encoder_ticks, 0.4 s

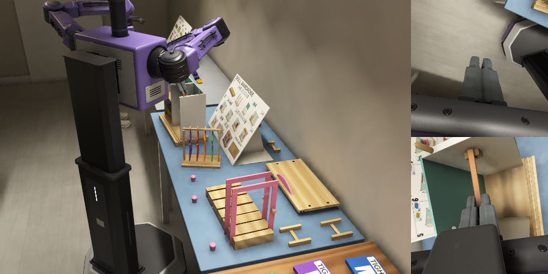R joints 106 3 63 101 -34 -120 -99, 371 -55 228, -4 -57 -82, -77 54 -34, 7. L joints 152 72 32 112 -41 -105 -146, 444 371 348, 0 0 -100, -50 -87 0, 4. Torso joints 828. Base. Camera -997 -1128 962, 72 50 -49, 58 -82 1
3252,2082,2763,3193,1659,687,921,7,3783,2866,2414,3322,1586,850,388,4,828,0,0,2048

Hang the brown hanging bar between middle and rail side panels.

3207,2149,2805,3174,1679,697,816,0,3784,2867,2413,3323,1585,849,388,7,828,0,0,2048
